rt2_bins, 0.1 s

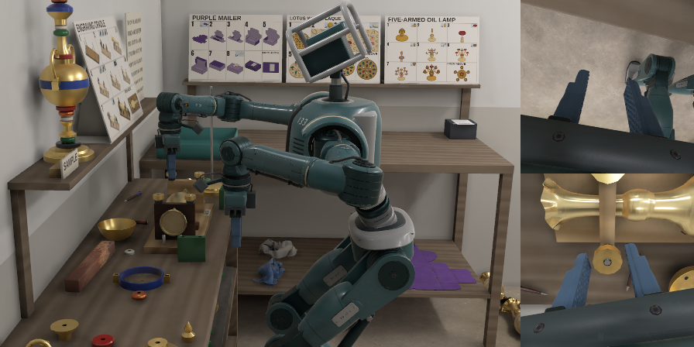R 504 -64 895, 0 0 -100, -24 97 0, 39. L 279 402 861, 0 0 -100, 0 -100 0, 40. Base. Camera 180 1933 1420, 3 -97 -25, -100 -3 1

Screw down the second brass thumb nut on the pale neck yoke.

0 128 128 128 128 128 128 165 128 128 128 128 128 128 163 128 128 128
